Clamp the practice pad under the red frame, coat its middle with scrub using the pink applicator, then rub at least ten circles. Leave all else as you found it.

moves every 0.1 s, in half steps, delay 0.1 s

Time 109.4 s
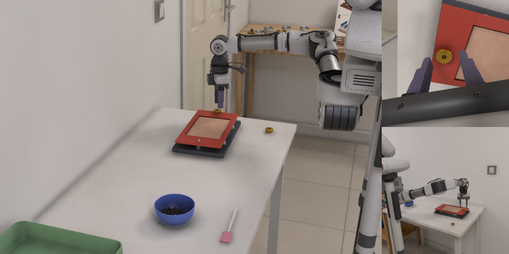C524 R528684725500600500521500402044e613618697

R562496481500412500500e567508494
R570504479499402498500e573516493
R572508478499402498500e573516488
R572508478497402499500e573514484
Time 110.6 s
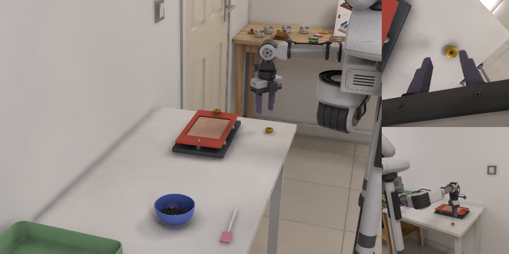C524 R571686712500600500582499558044e656626686

R523502492500468500500
R512500496499484498500
hold
hold
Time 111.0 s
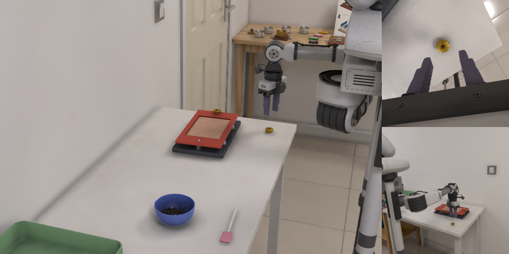C524 R575686711500600500568500573044e661628683

R498530496
R498558492
R498568492501500502500
R499558494e501524502
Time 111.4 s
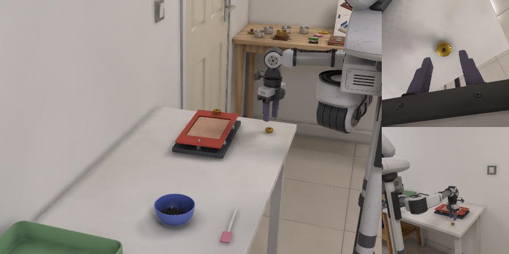C524 R574694710501600500568500573044e660631683

R501550497
R500542500
R500526500
hold
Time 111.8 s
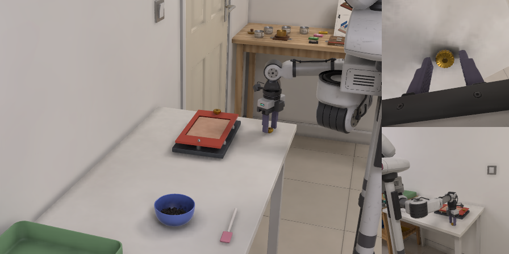C524 R574704709500600500568500573044e661636684

R500500500
R500500500500500500460
R500500500500500500460
R500500500500500500460
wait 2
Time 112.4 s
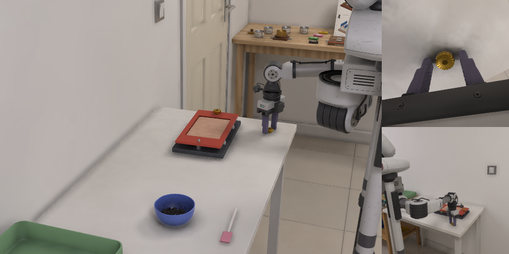C524 R574704709500600500568500573037e661637684

R500500500500500500470
hold
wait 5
R500470500
R499440498
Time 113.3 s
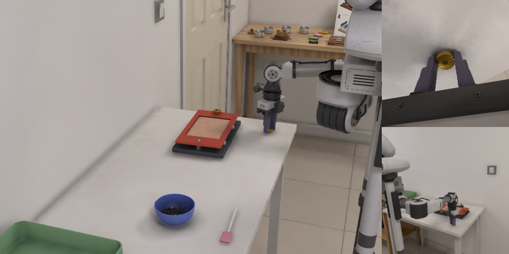C524 R574704709500600500568500573028e661637684

R493420495e496458497
R485420490500494500500e489458501
R475438484500464500500e481472508
R468464478499430498500e476492515
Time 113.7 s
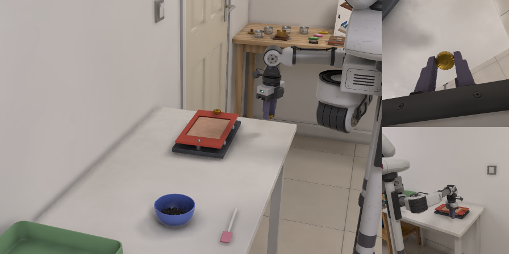C524 R572688708500600501565500576028e660629683

R457484471499406498500e465506523
R450492465500398500500e461510525
R445496461500396500500e456512528
R444498462500394500500e450514529
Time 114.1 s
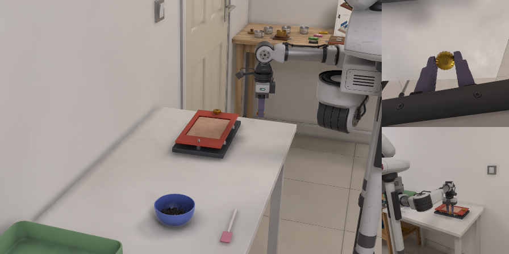C524 R563684701500600500503500600028e654629687

R443500460500394500500e447514528
R443500460500394500500e446514526
R443498460500394500500e445510525
R444498462500394500500e444512523
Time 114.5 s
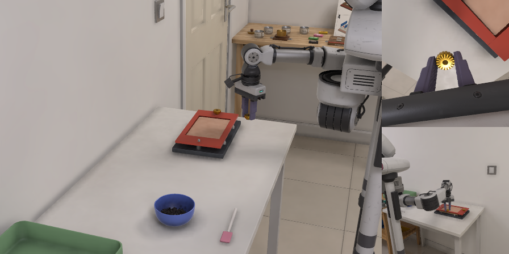C524 R551684693500600500433500574028e643632693

R444500462500394500500e439514521
R444500459500396500500e438514519
R444498459500396500500e434512517
R443498460500394500500e431510514
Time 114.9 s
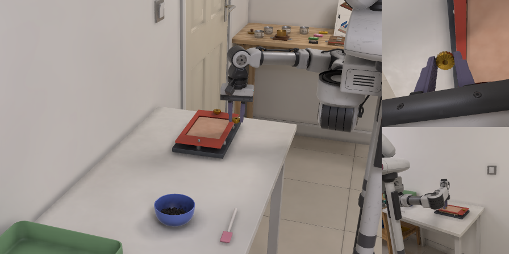C524 R540684684500600500400500507028e630635698

R444498462500394500500e431512511
R444498462500394500500e432510509
R444498459500394500500e433506506
R443500460500394500500e431504502
